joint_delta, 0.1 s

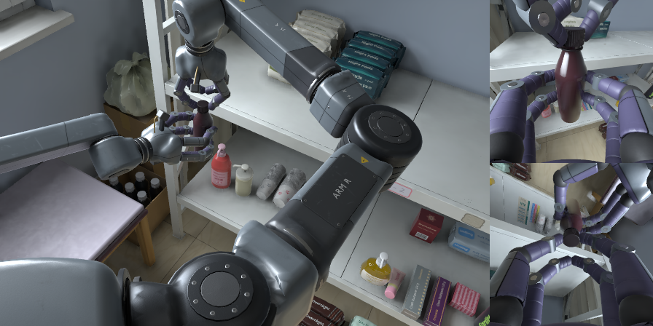R joints 84 59 -76 84 -104 86 132, 716 -334 658, 26 -8 -96, 31 95 1, 23, tips 21 -21 176, 22 21 175, -22 7 171, -22 -7 171. L joints 73 10 -95 70 -138 3 -54, 696 -325 562, 47 -84 -27, -87 -49 1, 41, tips 22 29 175, 22 -31 176, -22 -32 175, -22 29 174. Torso joints 586. Camera -98 -192 1299, 65 -21 -73, -25 -97 5

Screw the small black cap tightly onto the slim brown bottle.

R502496499499490511550484t501516494i500477491m500492496r500508496 L489502515503492509492485t500481493i500530489m500532488r500469488
